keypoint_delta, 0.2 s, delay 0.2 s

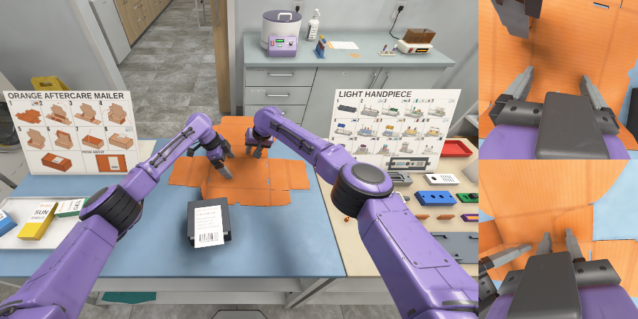R 54 602 580, -18 95 26, 98 19 1, 30. L -37 610 511, 43 90 -2, -5 0 -100, 93. Base. Head 0 49. Camera 630, 0 75 66, 100 0 0

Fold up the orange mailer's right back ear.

R523450496510502504501498504 L501513500498500496498500505 B500500500
